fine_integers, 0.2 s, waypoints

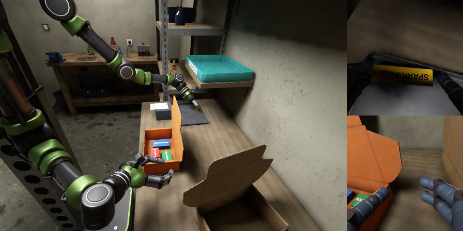R 476 -285 141, 87 37 -34, 38 -92 -3, 44, tips 0 -31 145, 12 30 147, -12 30 147. L 757 332 27, 57 13 -81, 22 -98 0, 96, tips 0 57 145, 12 -56 147, -12 -56 147. Base. Camera 453 -649 599, 12 83 -55, 99 -13 1
47575,-28478,14081,-23466,-4364,-16376,4426,0,-3141,14544,1152,2974,14686,-1151,3016,14683,75730,33233,2664,-29084,-3197,-9447,9581,0,5693,14527,1151,-5617,14651,-1152,-5581,14658,0,0,0

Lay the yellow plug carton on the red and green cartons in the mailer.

47568,-28501,14073,-23468,-4362,-16370,4464,0,-3167,14540,1152,2966,14692,-1151,3089,14748,75752,33255,2609,-29023,-3164,-9544,9455,0,5408,14525,1151,-5388,14649,-1152,-5386,14659,-20,-53,-3
